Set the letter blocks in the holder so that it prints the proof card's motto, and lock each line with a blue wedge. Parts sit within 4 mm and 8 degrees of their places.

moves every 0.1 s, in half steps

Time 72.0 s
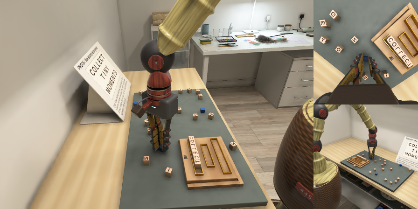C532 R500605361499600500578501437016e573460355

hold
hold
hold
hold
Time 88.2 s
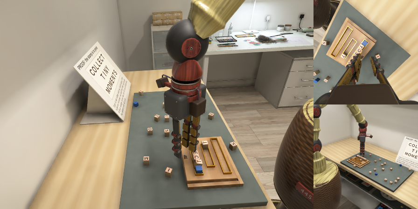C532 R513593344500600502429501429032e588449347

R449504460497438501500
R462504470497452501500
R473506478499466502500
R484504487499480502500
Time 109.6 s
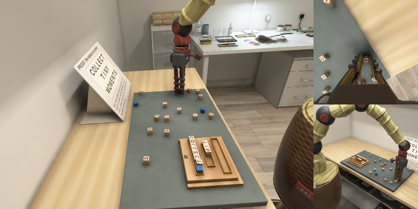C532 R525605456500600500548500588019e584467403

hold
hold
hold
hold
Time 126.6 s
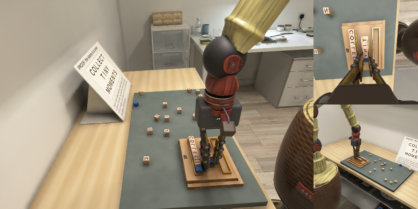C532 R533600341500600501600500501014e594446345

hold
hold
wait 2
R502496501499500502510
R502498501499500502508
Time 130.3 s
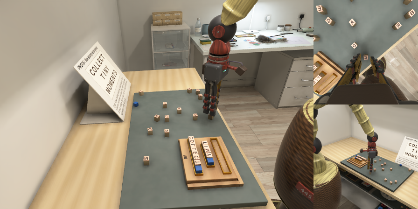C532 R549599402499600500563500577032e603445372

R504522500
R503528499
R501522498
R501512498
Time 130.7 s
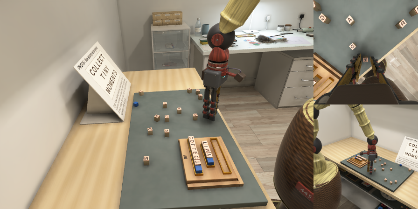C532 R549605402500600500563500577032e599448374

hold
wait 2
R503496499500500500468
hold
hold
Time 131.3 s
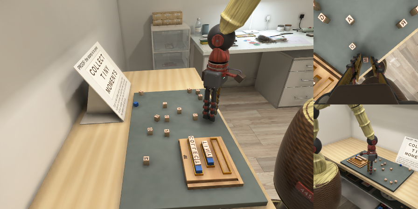C532 R549605402500600500563500577032e599448374

hold
hold
hold
hold
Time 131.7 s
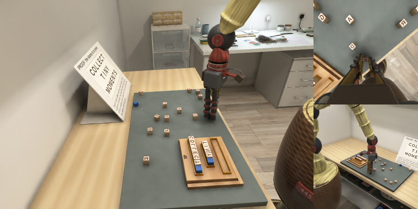C532 R549605402500600500563500577016e599448374

hold
hold
hold
hold
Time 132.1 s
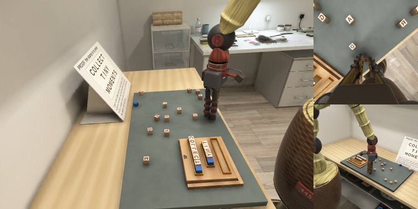C532 R549605402500600500563500577015e599448374

hold
hold
hold
R503472499
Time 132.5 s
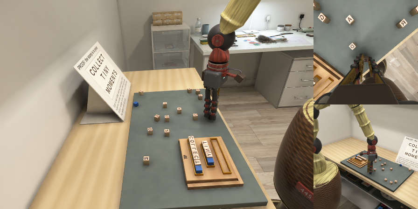C532 R549605402500600500563500577015e599448374

R501450498
R500452488499508502500
R499470472500516500500
R494468453500528500500
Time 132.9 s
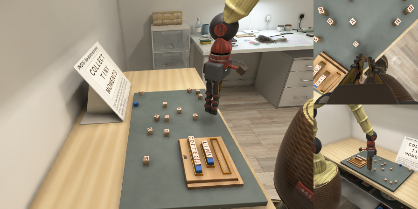C532 R548597399499600501569500572015e604444370

R490458435500538500500
R489466416498548499500
R488484405498556499500
R485496398497558501500
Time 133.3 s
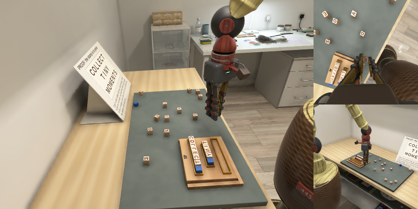C532 R545591381499600501590500543015e607441361

R484500400497558501500
R488500409497554501500
R491498424497546501500
R494500444497534501500
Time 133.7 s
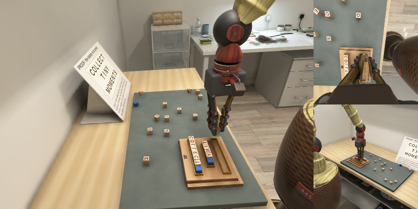C532 R542592363499600501600501509015e607440355

R497502464499522502500
R499502481499512502500
hold
hold
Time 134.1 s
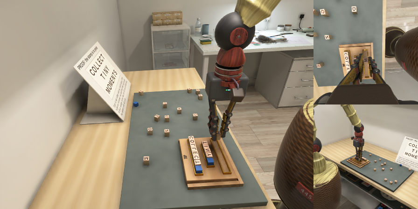C532 R542592360499600500600501501015e606441353

hold
hold
R501510510
R499524518
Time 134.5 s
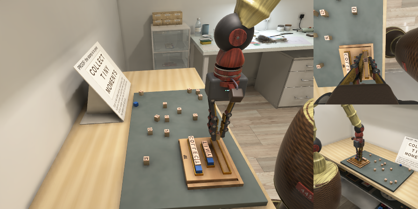C532 R542594361499600500600501501015e606441353

R500526516
R501520510
R504514505
R505510503
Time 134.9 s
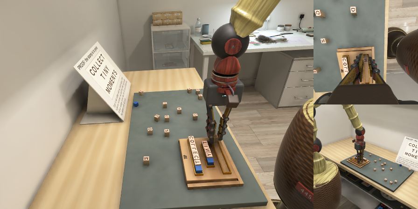C532 R542599363499600500600501501015e601443355

R503506504
R502504505
hold
hold
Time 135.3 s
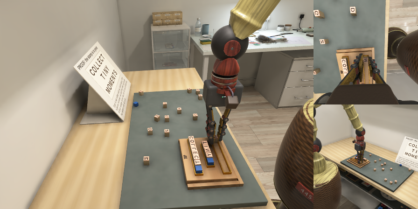C532 R542600363499600500600501501015e601444355

R502498501500500500510
R502498501500500500508
hold
hold
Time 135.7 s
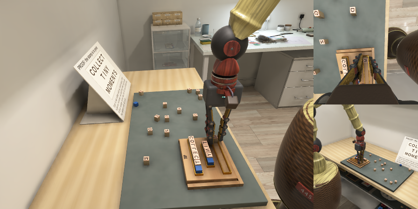C532 R542600364499600500600501501022e600444355

hold
hold
R503494499
R503476499
R500460500500500500509
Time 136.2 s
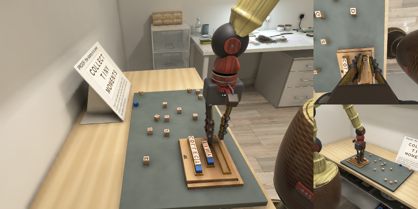C532 R541597364499600500600501501023e602443355

R488466505
R476484510
R456492517500498500500
R437490523500496500500
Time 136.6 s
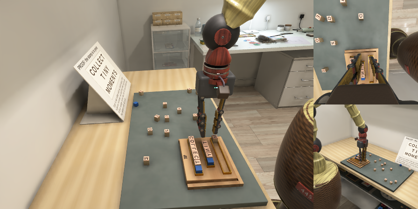C532 R535594366499600500600501502031e601443356

R420490529500494500500
R411492533500494500500
R406496535500494500500
R404500534502494501500
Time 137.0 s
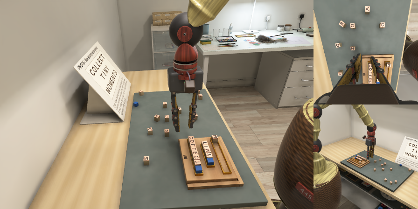C532 R516593373500600500600500507032e589448359

R403502536501494503500
R406504535501494503500
R417514530501494503500
R432524524
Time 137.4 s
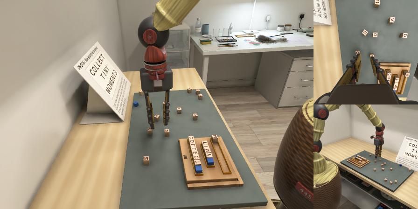C532 R496596380500600500599500511032e576456363

R450520516501498503500
R466508511501498503500
R485500506
hold
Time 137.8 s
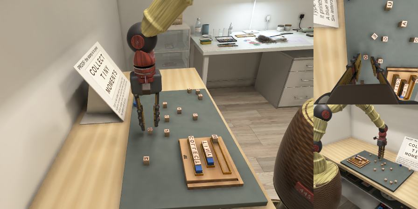C532 R490598383499600500599501512032e570462365

hold
hold
R501504498500498500500
R501512498500496500500
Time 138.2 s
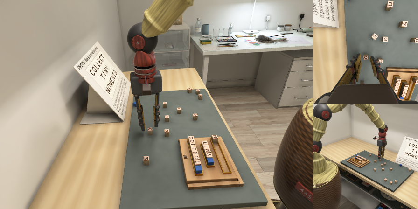C532 R490599382499600500599501513032e569462365

R503522499500496500500
R503528499
R504522500
R503512499
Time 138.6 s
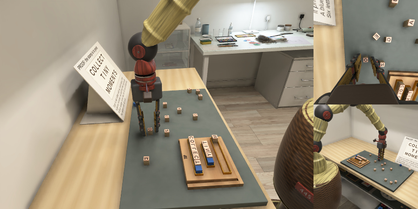C532 R490605383499600500599501514032e567465366

hold
hold
R503496499500500500468
hold
hold
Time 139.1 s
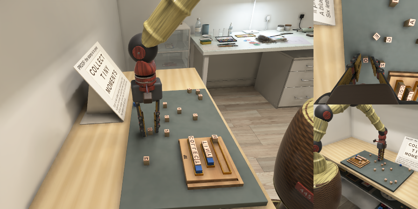C532 R490605383499600500599500514032e567465366

hold
hold
hold
hold
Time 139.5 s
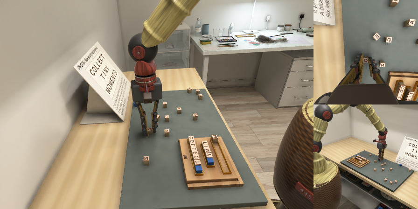C532 R490605383499600500599501514015e567465366

hold
hold
hold
hold
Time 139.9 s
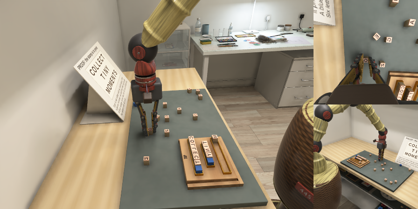C532 R490605383499600500599501514015e567465366

hold
R503470499
R504450497
R514450492
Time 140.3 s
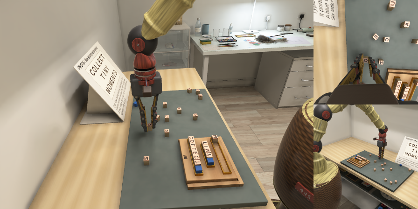C532 R490599382499600500599501514014e569463365

R531472485500502500500
R545470477500504500500
R561458467500504500500
R580464457500506500500
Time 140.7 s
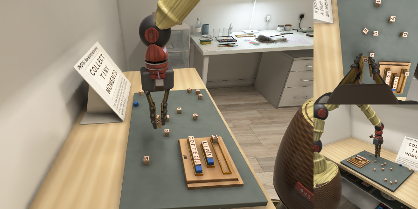C532 R500592377498600501599502512014e577455362

R595482452499506497500
R599496449499506493500
R596494450500508488500
R599496449500508484500
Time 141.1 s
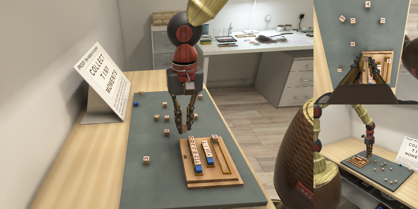C532 R520591366503600501600497506014e589448357

R597498448500506484500
R587500454500506484500
R575500463500506484500
R556502473500504484500
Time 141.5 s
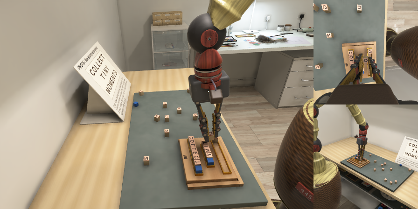C532 R537592358513599501599487502014e596444353

R537504482500502487500
R519502490500502491500
hold
hold
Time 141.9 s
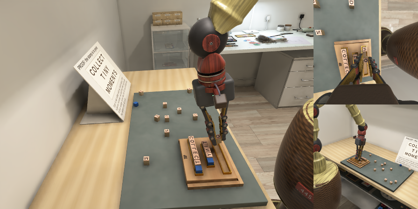C532 R540593356519598501598481501014e595445352

hold
R502510508
R500522516
R501522514
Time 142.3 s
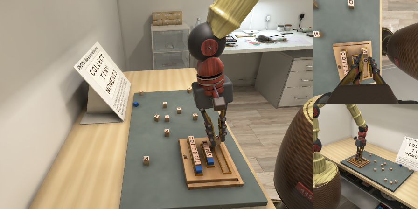C532 R540596358519598500598481501014e593446353

R500514509
R503508504
R504508502
R506506501499500511500
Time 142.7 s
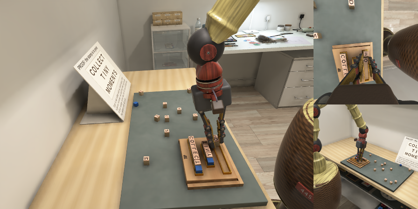C532 R540599359518598501598482501014e591447353

R506506501500500521500
R508502502500500525500
R507500504501500523500
R506500506500500516500
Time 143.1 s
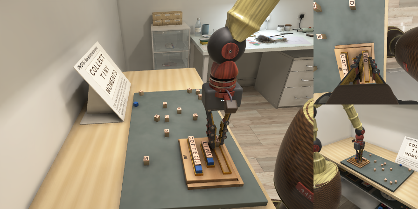C532 R541600359501600500600499501014e599445353

R504500505500500509500
hold
hold
R502498501500500500510
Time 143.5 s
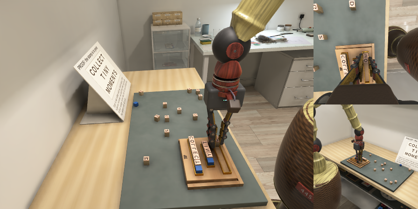C532 R542600360499600500600501501014e601444354

R502498501500500500508
hold
hold
R502498501
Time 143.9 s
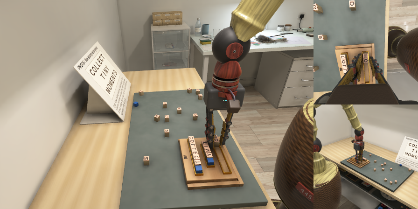C532 R542600360499600500600501501024e600444354

hold
R502494501
R503476499
R500460500500498500509
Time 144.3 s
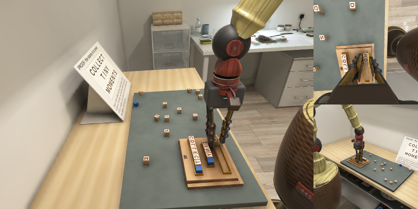C532 R541597360499600500600501501023e602444354

R490464497500490500500
R476480494500478500500
R456492489500462500500
R434492487500446500500
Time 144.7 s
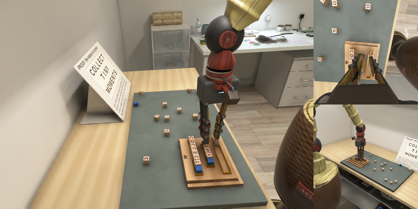C532 R535594358499600500598501521026e601443353

R418492483500430500500
R406492480499420502500
R401496480499414502500
R400500479499414502500
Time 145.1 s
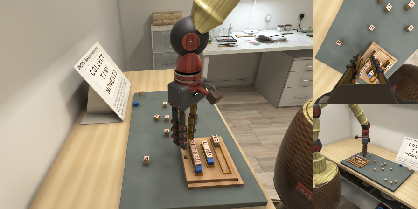C532 R515593354500600500570500572032e589448352

R402502478500414500500
R404504479499416502500
R413514480501424503500
R427524483501436503500
